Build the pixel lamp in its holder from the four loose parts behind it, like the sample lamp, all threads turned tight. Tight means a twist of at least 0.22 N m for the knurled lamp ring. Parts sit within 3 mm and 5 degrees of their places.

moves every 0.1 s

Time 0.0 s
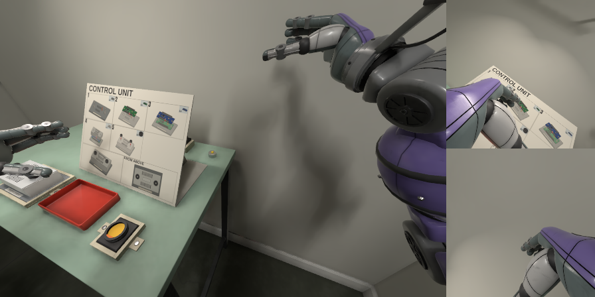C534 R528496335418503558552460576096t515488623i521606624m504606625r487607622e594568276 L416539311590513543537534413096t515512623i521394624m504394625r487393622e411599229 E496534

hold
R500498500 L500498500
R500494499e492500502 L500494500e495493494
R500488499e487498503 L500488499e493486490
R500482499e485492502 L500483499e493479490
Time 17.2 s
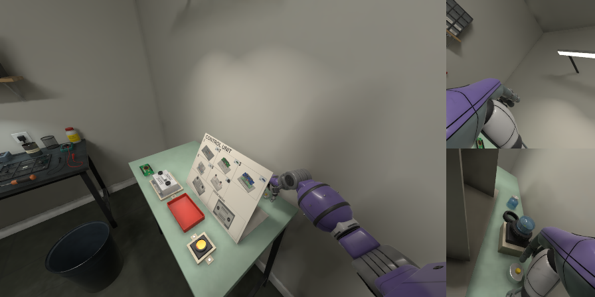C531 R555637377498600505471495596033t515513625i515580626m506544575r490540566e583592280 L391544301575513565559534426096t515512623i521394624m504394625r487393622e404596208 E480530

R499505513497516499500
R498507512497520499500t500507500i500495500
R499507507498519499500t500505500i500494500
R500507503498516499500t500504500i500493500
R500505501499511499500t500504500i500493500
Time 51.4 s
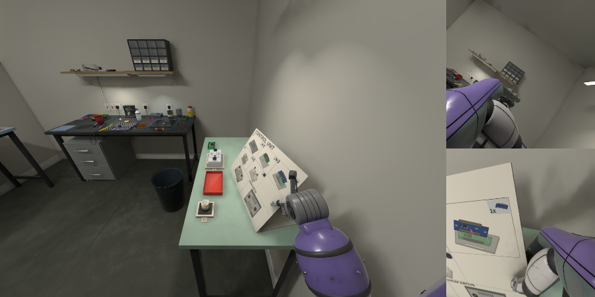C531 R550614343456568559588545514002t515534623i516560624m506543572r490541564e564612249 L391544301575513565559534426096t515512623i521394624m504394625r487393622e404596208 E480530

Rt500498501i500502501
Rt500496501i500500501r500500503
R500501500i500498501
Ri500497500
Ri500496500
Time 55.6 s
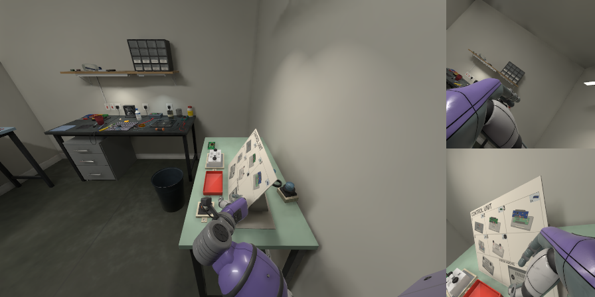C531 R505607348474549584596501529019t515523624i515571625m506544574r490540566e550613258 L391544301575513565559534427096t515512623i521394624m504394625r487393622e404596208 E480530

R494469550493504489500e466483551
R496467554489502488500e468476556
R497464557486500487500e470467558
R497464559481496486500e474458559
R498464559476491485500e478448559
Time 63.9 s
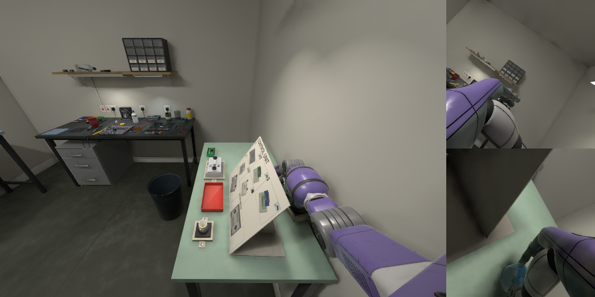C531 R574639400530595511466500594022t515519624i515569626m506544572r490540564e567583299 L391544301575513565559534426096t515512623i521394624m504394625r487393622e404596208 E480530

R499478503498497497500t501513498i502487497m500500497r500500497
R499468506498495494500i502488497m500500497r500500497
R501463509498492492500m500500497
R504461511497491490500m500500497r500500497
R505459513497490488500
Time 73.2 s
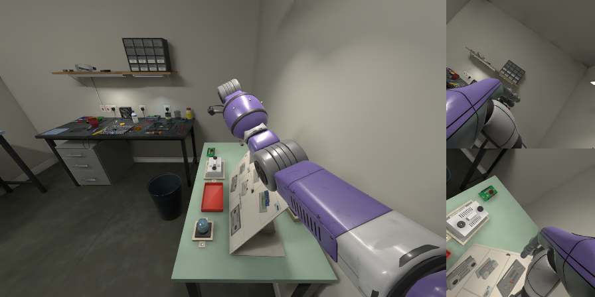C531 R521572395531593481510517598051t515502625i517592626m506544587r490540566e531549316 L391544301575513565559534426096t515512623i521394624m504394625r487393622e404596208 E480530

Rt500486498i506513499m500559538
Rm502546519
Rt500496499m502527502
Rm501512500
Ri501501500
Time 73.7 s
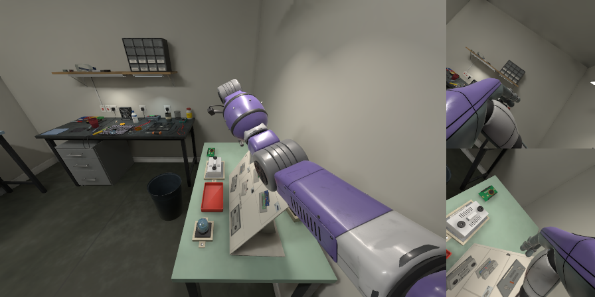C531 R521572395531593481510517598096t515488623i523605624m506602625r490540566e531549316 L391544301575513565559534426096t515512623i521394624m504394625r487393622e404596208 E480530

hold
Rm500501500
hold
R504499501499499500500t500510502i500495501m500494500
R511496502498498501500t500516502i500489501m500489500
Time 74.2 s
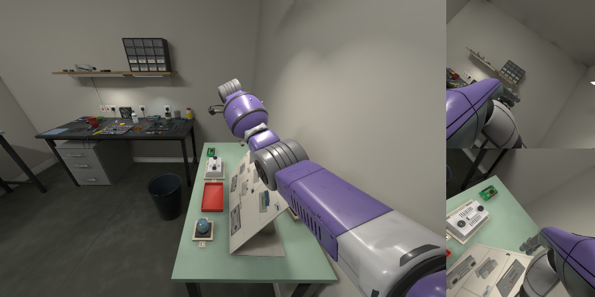C531 R522572395531593480509518598095t515492624i524601626m507603626r490540566e531548316 L391544301575512565559534426096t515512623i521394624m504394625r487393622e404596208 E480530

R524491504497495502500t500515501i500489500m500489500
R539485506495491504500t500510500m500489500
R551483507494487504500t500502500i500493499m500491500
R557486507493484504500t500502500i500495500m500495500
R557493506494481502500t500502500i500499500m500501500
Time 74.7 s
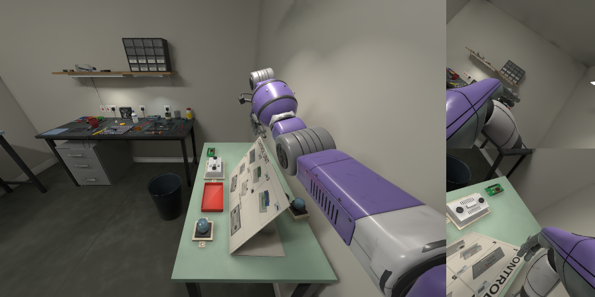C531 R544565398530593477487528595068t515505625i524588625m506589626r490540566e543541318 L391544301575512565559534426096t515512623i521394624m504394625r487393622e404596208 E480530

R555501505496479501500t500507500i500500501m500500499r500500499
R548513504498479499500t500500499i500499500m500498500r500500501
R542524504501481498500t500500499m500498500r500500501
R534534504503483497500t500504500i500495500m500496500r500500499
R528541503505485497500t500499500i500500499m500499500r500501500
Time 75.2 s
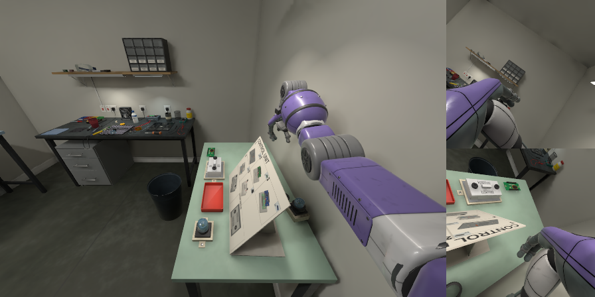C531 R567576400539591489457529585062t515509624i524586626m506587625r490540565e558545317 L391544301575513565559534426096t515512623i521394624m504394625r487393622e404596208 E480530

R520544502507488497500i500501500r500500501
R515547501507491497500r500500501
R511548500507494498500
R508546499507497499500
R507545498507499499500
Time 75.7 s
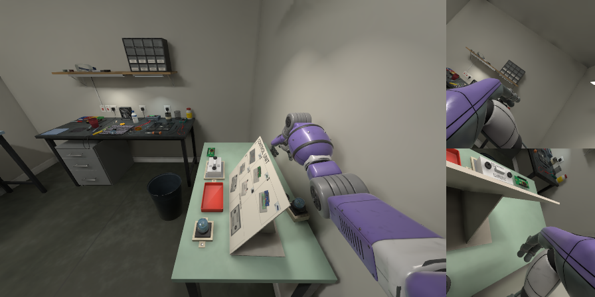C531 R574600401543590505447520582066t515506624i524588626m506587625r490540566e566566310 L391544301575513565559534426096t515512623i521394624m504394625r487393622e404596208 E480530

R506545497506501500500
R504543495505504502500
R503543493504509504500
R502541489503515506500
R502540484502522509500
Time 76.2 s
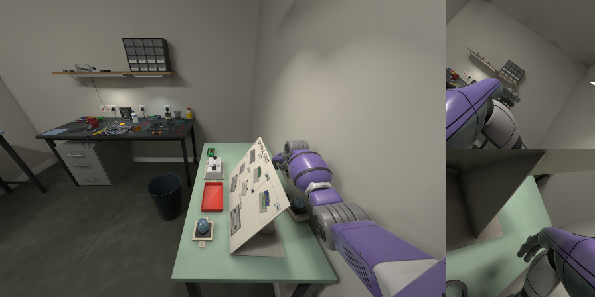C531 R576622397538592505461511591066t515506624i524588626m506587625r490540566e568581301 L391544301575513565559534426096t515512623i521394624m504394625r487393622e404596208 E480530

R503534480502529513500
R503526477503535516500
R503520474503538518500
R502515473504537517500
R502511476505532514500
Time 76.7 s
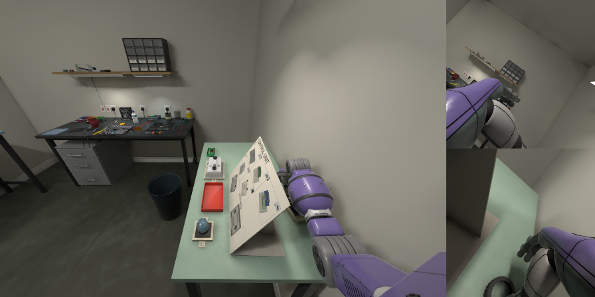C531 R576634384509600497520502598066t515506624i524588626m506587625r490540566e565594289 L391544301575513565559534426096t515512623i521394624m504394625r487393622e404596208 E480530

R502509481505525511500
R501506488503515507500
R500504493501508503500
R500502497
hold
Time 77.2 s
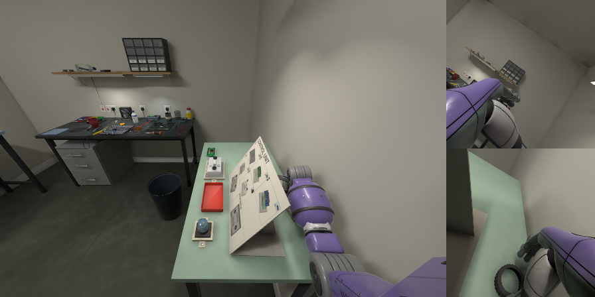C531 R576636379500600500539500592066t515506624i524588626m506587625r490540566e561600283 L391544301575513565559534426096t515512623i521394624m504394625r487393622e404596208 E480530

R499501500500500500500
hold
R500500500
R500502500
R499505500
R498508499
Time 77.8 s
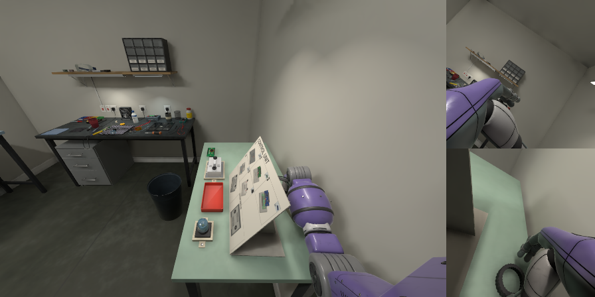C531 R576638379500600500539500592066t515506624i524588626m506587625r490540566e561600283 L391544301575513565559534426096t515512623i521394624m504394625r487393622e404596208 E480530

R499509499
R500508500
R500506501
R500503500
R500501500
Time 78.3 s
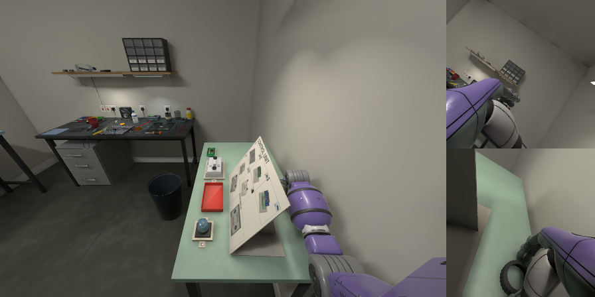C531 R575641379500600500539500592066t515506624i524588626m506587625r490540566e561601282 L391544301575513565559534426096t515512623i521394624m504394625r487393622e404596208 E480530

hold
hold
R500501500t500506500i500496500m500495500
hold
R500502499t500506500i500496500m500495500
Rt500505500i500495500m500495500
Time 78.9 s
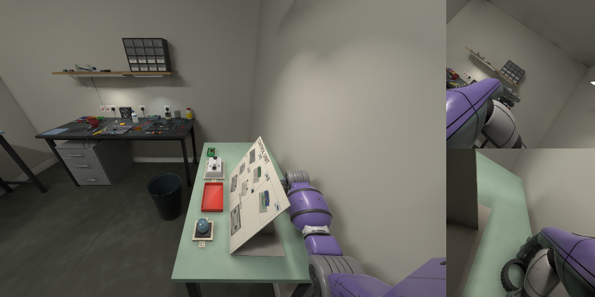C531 R575642379500600500539500592056t515512624i524584626m506582625r490540566e561601282 L391544301575513565559534426096t515512623i521394624m504394625r487393622e404596208 E480530

R500501499t500504500i500495500m500495500
R500501500t500504500i500495500m500495500
Rt500499500i500495500m500500499
Ri500499500m500499500
Rt500506500i500498500m500497500r500500499
Rt501513499i500496499m500494499r500500497
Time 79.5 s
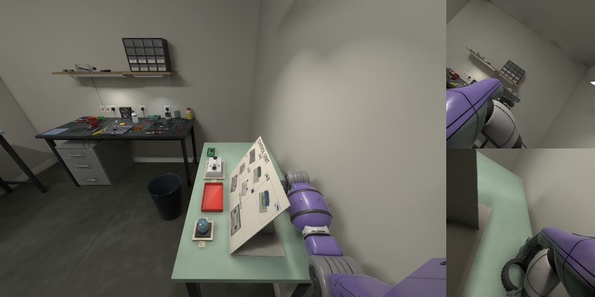C531 R575642379500600500539500592050t515513624i524579626m506579626r490540566e561601282 L391544301575513565559534426096t515512623i521394624m504394625r487393622e404596208 E480530

Rt501517498i499494499m500493498
Rt501515498r500500497
Rt501515498i499493499m500492498r500500497
R500497500
R500493500r500500497
R500486502500498499500r500501497
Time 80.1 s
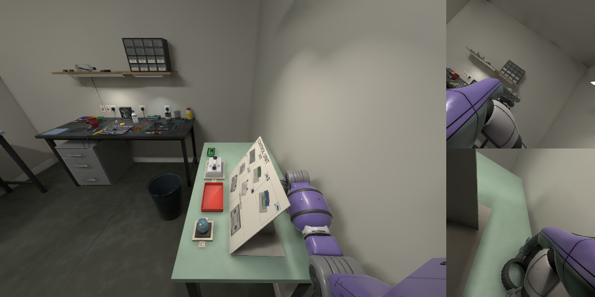C531 R575641379500600500539500592048t515515624i524578625m506578625r490540561e561601282 L391544301575513565559534426096t515512623i521394624m504394625r487393622e404596208 E480530

R501482506499494498500
R500483515496483493500r500501497
R499486523494472488500
R498485528494465483500
R498483527495463482500r500501499
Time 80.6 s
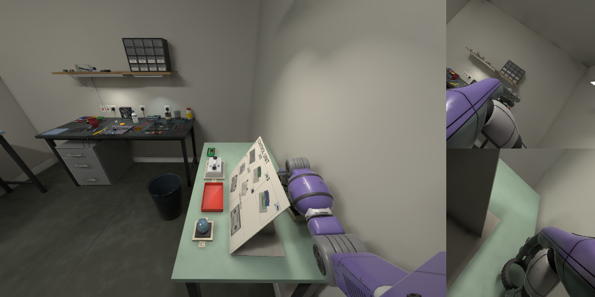C531 R576633387517598496505503600048t515515624i524578625m506578625r490542557e566592291 L391544301575513565559534426096t515512623i521394624m504394625r487393622e404596208 E480530

R497476526497462483500
R497471523498465485500
R497465519498471488500
R497461514498478492500
R497459510497486495500
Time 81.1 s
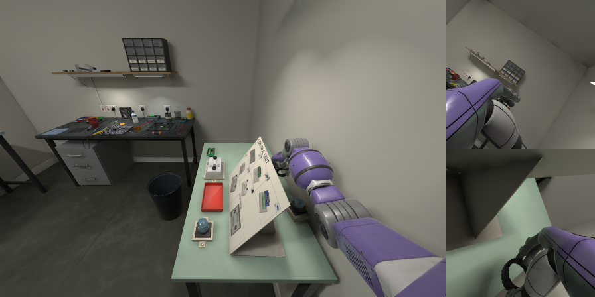C531 R575617399541591508453514587048t515515624i524578625m506578625r490543556e569578302 L391544301575512565559534426096t515512623i521394624m504394625r487393622e404596208 E480530

R497458507496491497500
R496457505495496499500
R494457503495500500500
R492455501494502500500
R490455500494503500500
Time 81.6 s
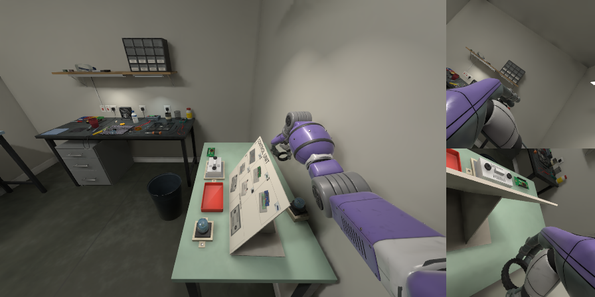C531 R573594401543590503447522582048t515515624i524578625m506578625r490543556e566564311 L391544301575512565559534426096t515512623i521394624m504394625r487393622e404596208 E480530

R488453499494503500500
R484454498494502501500
R478455497495502501500
R470460497496501501500
R462468498497501501500
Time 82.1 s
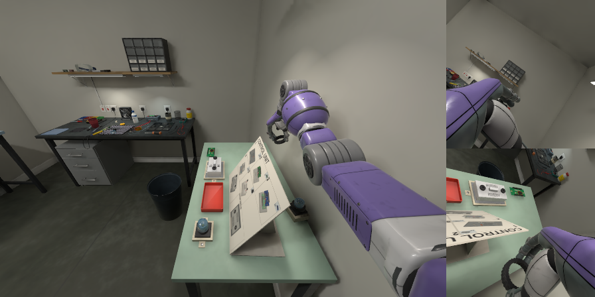C531 R563571399541591493450529581048t515515624i524578625m506578625r490543556e558546317 L391544301575512565559534426096t515512623i521394624m504394625r487393622e404596208 E480530

R454475498499499503500
R448485496500497505500
R444492494501494506500
R440499491502491507500
R439504487501489507500
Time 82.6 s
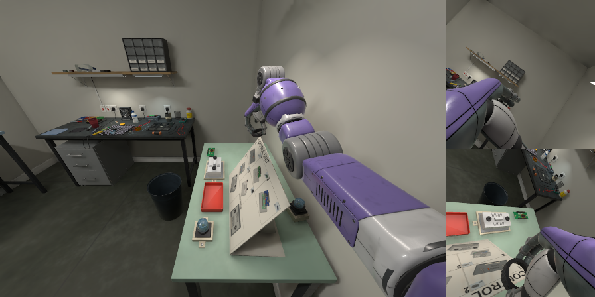C531 R535564397534594497441524577048t515515624i524578625m506578625r490543556e546545318 L391544301575513565559534426096t515512623i521394624m504394625r487393622e404596208 E480530

R447505487500489506500
R455504489500490505500
R471504493500493504500
R484503496500496503500
R494500498500498501500t500515498
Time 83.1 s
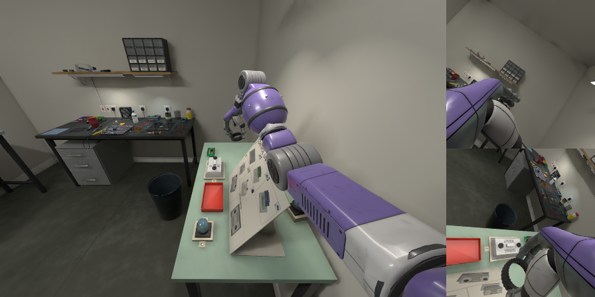C531 R515566393527596502429519568048t515515624i524578625m506578625r490543556e539550317 L391544301575513565559534426096t515512623i521394624m504394625r487393622e404596208 E480530

hold
R500500500
hold
hold
B500502498
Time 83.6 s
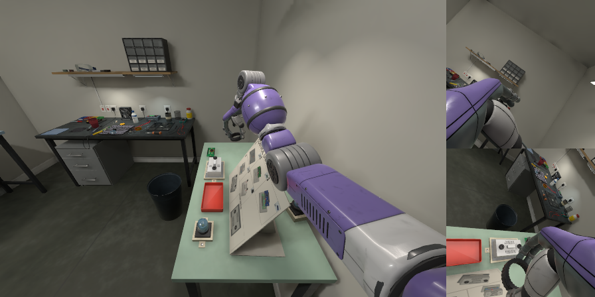C531 R514566392527596502428519567048t515515624i524578625m506578625r490543556e539550317 L391544301575513565559534426096t515512623i521394624m504394625r487393622e404596208 E480530

B501505496
B502508492
B503511489
B504514486
B505518483
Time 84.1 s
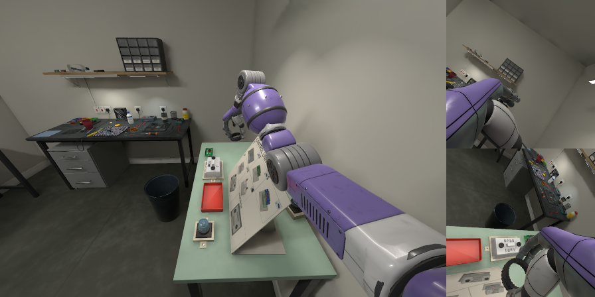C531 R514566392527596502428519567048t515515624i524578625m506578625r490543556e539550317 L391544301575513565559534426096t515512623i521394624m504394625r487393622e405596207 E480530

B506521480
B506524478
B507526475
B508529472
B509531470
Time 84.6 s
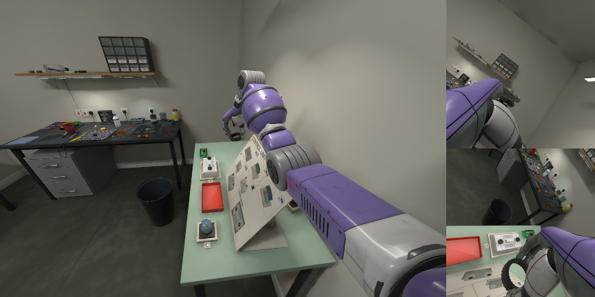C531 R514566392527596502428519567048t515515624i524578625m506578625r490543556e539551318 L391544301575513565559534426096t515512623i521394624m504394625r487393622e406596207 E480530

B509534468
B510535466
B511536465
B511538463
B511539463
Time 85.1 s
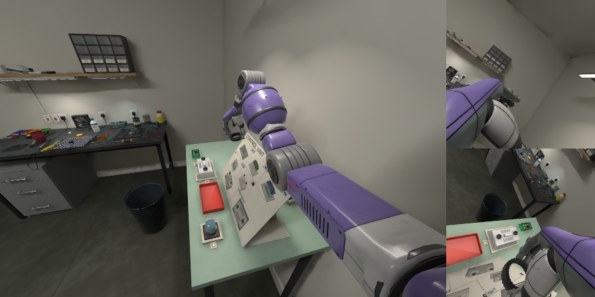C531 R514566392527596502428519567048t515515624i524578625m506578625r490543556e539550317 L391544301575513565559534426096t515512623i521394624m504394625r487393622e407596207 E480530

B512541461
B512541460
B512540461
B512541461
B512541460
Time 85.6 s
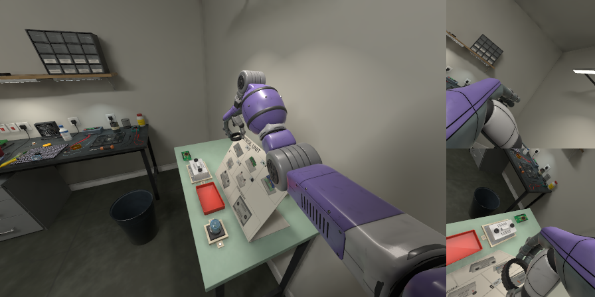C531 R514566392527596502428519567048t515515624i524578625m506578625r490543556e539551318 L391544301575513565559534426096t515512623i521394624m504394625r487393622e406596207 E480530

B511539462
B511539463
B511538464
B510537464
B510535466
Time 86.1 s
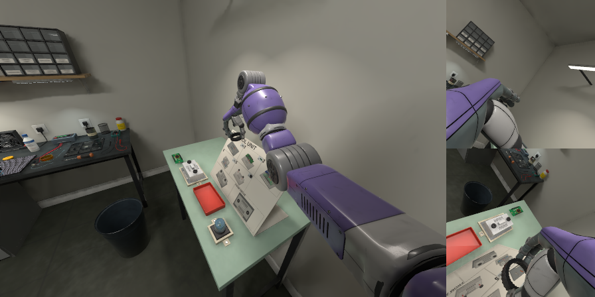C531 R514566392527596502428519567048t515515624i524578625m506578625r490543556e539551318 L391544301575513565559534426096t515512623i521394624m504394625r487393622e406596207 E480530

B509532469
B509530471
B508528473
B507526475
B506523478
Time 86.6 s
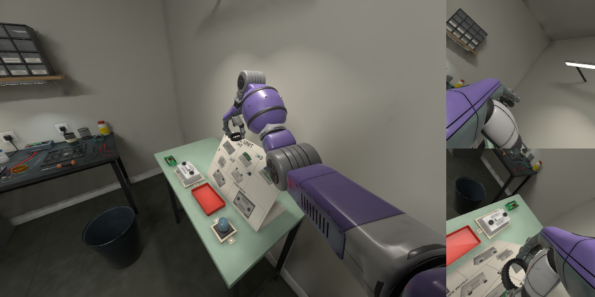C531 R514566392527596502428519567048t515515624i524578625m506578625r490543556e540551317 L391544301575512565559534426096t515512623i521394624m504394625r487393622e406596207 E480530

B505520481
B505518483
B504514486
B503511489
B502507493
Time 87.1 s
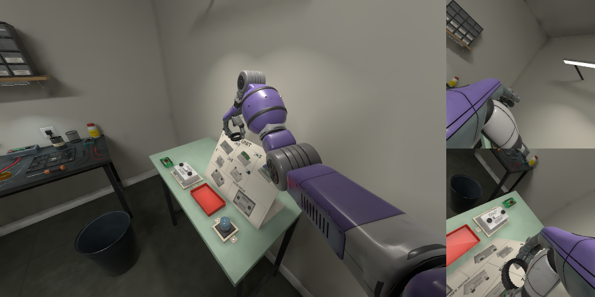C531 R514566392527596502428519567048t515515624i524578625m506578625r490543556e539550317 L391544301575512565559534426096t515512623i521394624m504394625r487393622e405596208 E480530

B501504496
hold
Rt502516498m499492499
hold
hold
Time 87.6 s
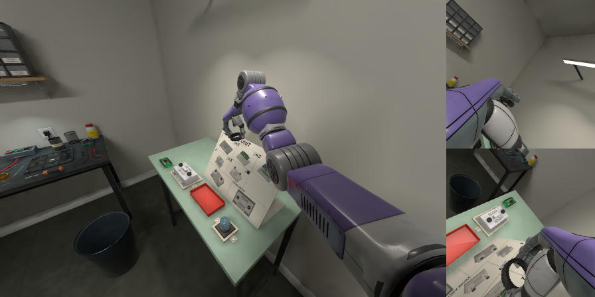C531 R514566392527596502428519567048t516515624i524578625m506578625r490543556e539550317 L391544301575513565559534426096t515512623i521394624m504394625r487393622e404596208 E480530

hold
R493503496501501499500
R485508490502502498500
R473521485505503496500
R464533481509504493500e494541487
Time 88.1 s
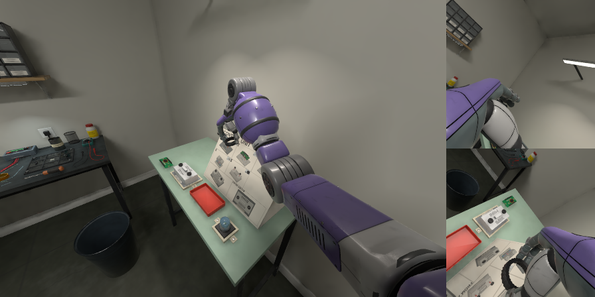C531 R507572388531595506432518571048t516515624i523578625m506578625r490543556e536557315 L391544301575513565559534426096t515512623i521394624m504394625r487393622e404596208 E480530

R459545478513502491500t500515497e497547482
R459551476516499490500e500548479
R461553473519492490500e506550473
R464555468522483491500e515552469
R468552463524472494500
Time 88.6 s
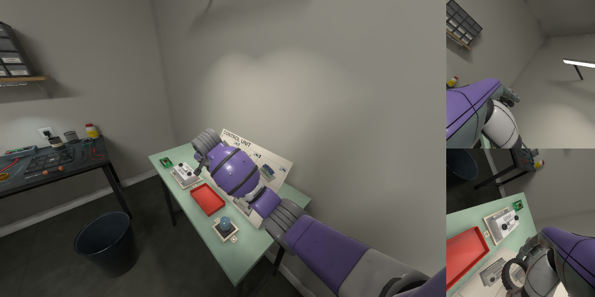C531 R487597375542580542424506564048t515515624i523578625m506578626r490543556e538583303 L391544301575513565559534426096t515512623i521394624m504394625r487393622e404596208 E480530

R475548460524462497500
R484540459520455500500
R492533461514453501500
R498524465506454500500e566481499
R502517469500457498500
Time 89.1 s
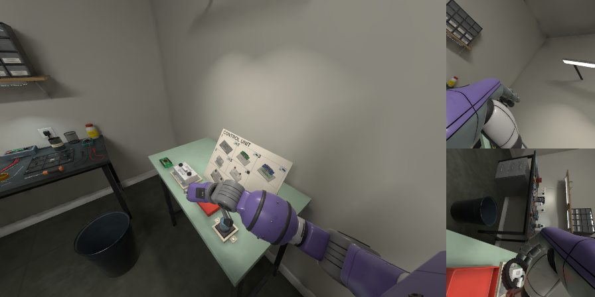C531 R478615356492564576400498491048t515515624i523578625m506578626r490543556e568593290 L391543301575512565559534426096t515512623i521394624m504394625r487393622e404596208 E480530

R507510474494461495500t499515498m501492498
R511506480489466489500e520459525
R513501483487467484500e501470523
R515498483486463478500e487475524
R519494486487460475500
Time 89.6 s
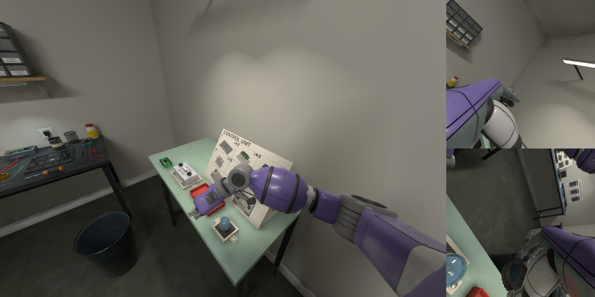C531 R483618343471583548428514432048t514515624i524578625m507578625r490543556e577576301 L391544301575512565559534426096t515512623i521394624m504394625r487393622e404596208 E480530

R523492490487458474500
R526494493487457476500
R528495497486456477500e455474523
R528497500486458477500e451476520
R524501502488465480500t502515498e455480514
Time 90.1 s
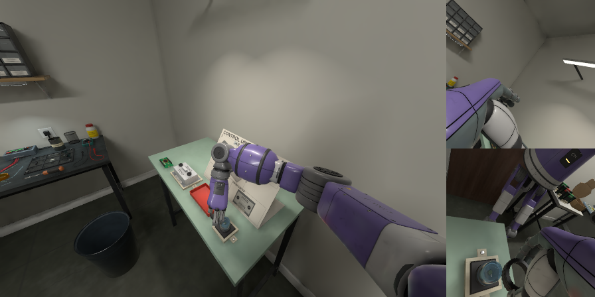C531 R497619338488599509501509400048t514515624i524578625m507578625r490543556e557564312 L391544301575513565559534426096t515512623i521394624m504394625r487393622e404596208 E480530

R521506502490471483500e460482510
R514506503494483489500e474485505
R507505503497492494500e485492502
R502503502e493497501
R500500501
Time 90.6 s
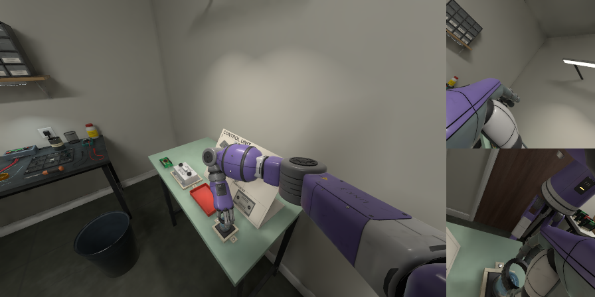C531 R502622338500600500523500403048t515515624i524578625m507578625r490543556e545559315 L391544301575513565559534426096t515512623i521394624m504394625r487393622e404596208 E480530

hold
hold
R500507501500500501500
R500514502
R500517501500500501500
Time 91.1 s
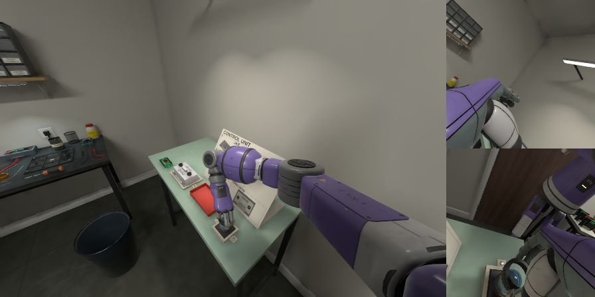C531 R502626338499600500523500403048t515515624i524578625m507578625r490543556e545560315 L391544301575513565559534426096t515512623i521394624m504394625r487393622e404596208 E480530

R499515500
R500514500
R500514500
R500513500
R500510500
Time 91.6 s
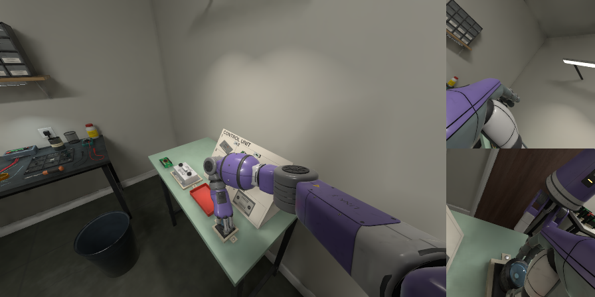C531 R502633338499600500523500403048t515515624i524578625m507578625r490543556e542564314 L391544301575513565559534426096t515512623i521394624m504394625r487393622e404596208 E480530

R500508500
R500506500
R500504500
R500503500
hold
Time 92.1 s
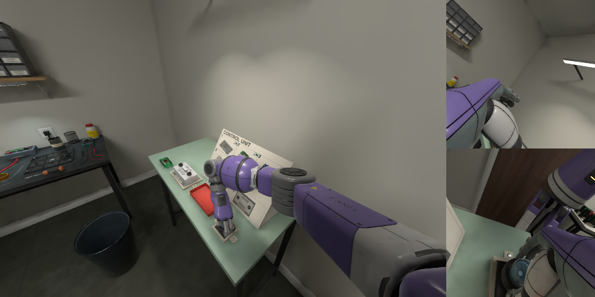C531 R502635338499600500523500403048t515515624i524578625m507578625r490543556e541565313 L391544301575513565559534426096t515512623i521394624m504394625r487393622e404596208 E480530

hold
hold
R500501500500509500500
R500501500500521500500
R500501500500537501500e528503499
R500501500500549501500
